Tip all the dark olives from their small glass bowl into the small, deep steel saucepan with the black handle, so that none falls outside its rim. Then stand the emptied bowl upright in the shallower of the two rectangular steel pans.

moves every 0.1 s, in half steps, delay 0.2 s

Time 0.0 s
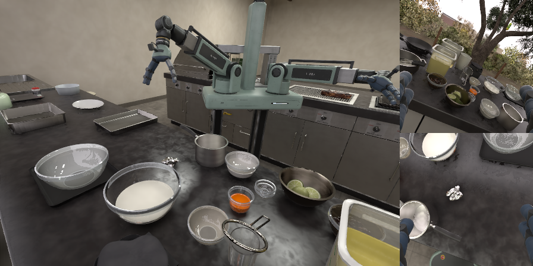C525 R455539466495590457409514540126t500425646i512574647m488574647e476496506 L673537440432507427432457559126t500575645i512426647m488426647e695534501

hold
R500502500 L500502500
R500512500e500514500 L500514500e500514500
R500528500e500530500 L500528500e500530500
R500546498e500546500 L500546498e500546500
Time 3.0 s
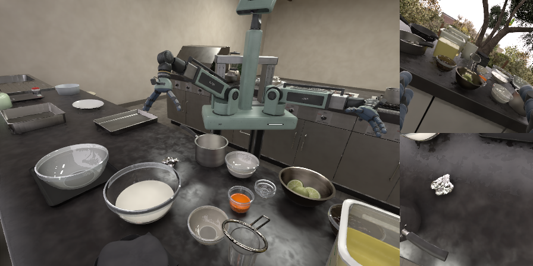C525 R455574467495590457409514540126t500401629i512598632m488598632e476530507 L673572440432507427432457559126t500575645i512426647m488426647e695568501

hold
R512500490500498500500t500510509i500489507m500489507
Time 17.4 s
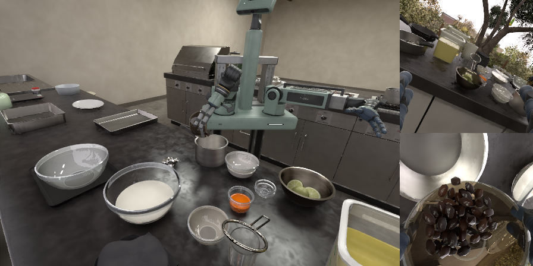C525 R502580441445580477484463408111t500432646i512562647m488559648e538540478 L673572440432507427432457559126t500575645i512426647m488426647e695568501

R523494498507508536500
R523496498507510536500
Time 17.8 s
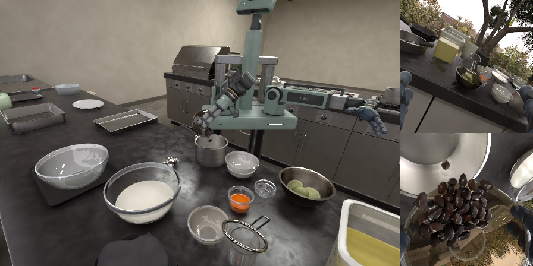C525 R505579441429568483487463408111t500432646i512562647m488559648e548546475 L673572440432507427432457559126t500575645i512426647m488426647e695568501

R521498496507508536500
R521500496507508536500
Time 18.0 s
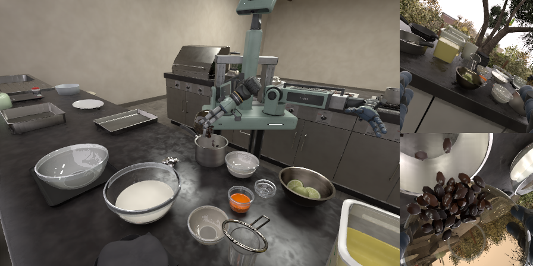C525 R507578441421560486488463408111t500432646i512562647m488559648e553549473 L673572440432507427432457559126t500575645i512426647m488426647e695568501

R521498496509508536500
R521498496509510536500
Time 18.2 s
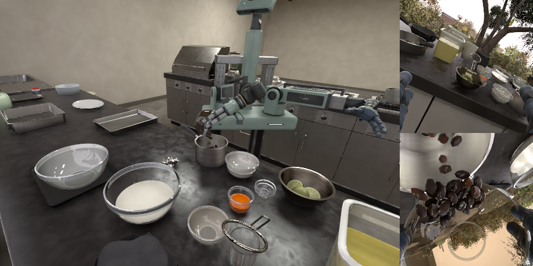C525 R508578441415552490490464407111t500432646i512562647m488559648e557553471 L673572440432507427432457559126t500575645i512426647m488426647e695568501

R520496494511510535500
R518498493509510535500
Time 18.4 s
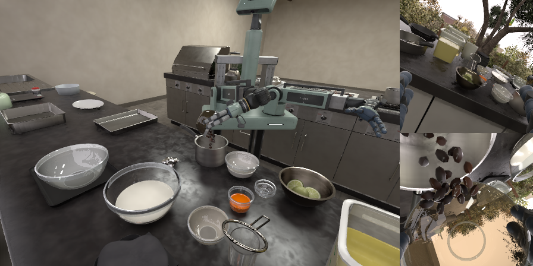C525 R510578441410543493491465407111t500432646i512562647m488559648e561557469 L673572440432507427432457559126t500575645i512426647m488426647e695568501

R518498493510510533500
R515500495510508533500
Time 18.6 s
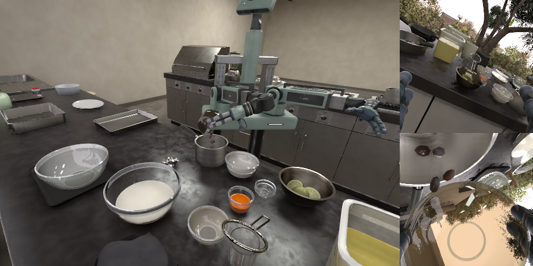C525 R512578440406533497492467406111t500432646i512562647m488559648e564561466 L673572440432507427432457559126t500575645i512426647m488426647e695568501

R513500496509508526500
R509500496508504520500
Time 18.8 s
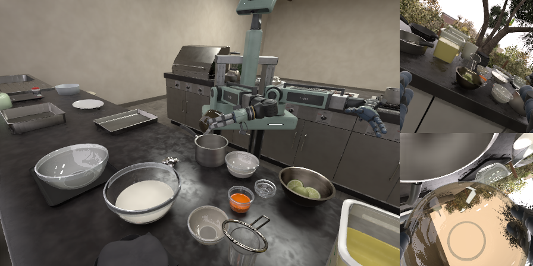C525 R513578440403524500492469405111t500432646i512562647m488559648e566566463 L673572440432507427432457559126t500575645i512426647m488426647e695568501

R507500497
R502500498
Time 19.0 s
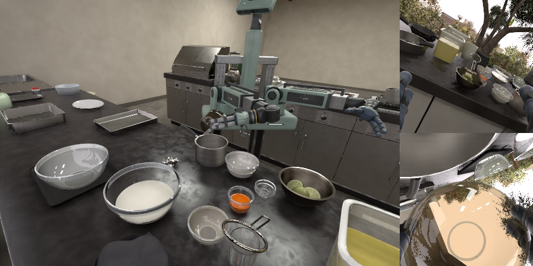C525 R514578440401517503493471405111t500432646i512562647m488559648e567569462 L673572440432507427432457559126t500575645i512426647m488426647e695568501

hold
hold
